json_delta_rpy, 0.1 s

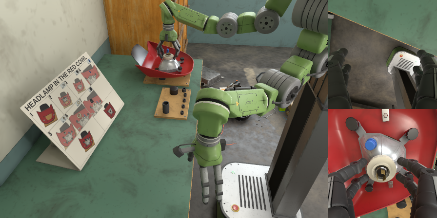R 589 -313 99, 0 0 -100, -100 8 0, 56, tips 19 -36 147, 18 36 147, -18 36 147, -18 -37 147. L 362 506 126, 0 0 -100, 36 -93 0, 126, tips 18 74 147, 18 -74 147, -18 -74 147, -18 74 147. Base. Camera 386 979 730, 14 -78 -61, -99 -17 -2

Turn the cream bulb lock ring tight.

{"right": {"position": {"x": 0.0, "y": -0.4, "z": 0.1}, "rotation": {"roll": 0.0, "pitch": 0.1, "yaw": 11.2}}}
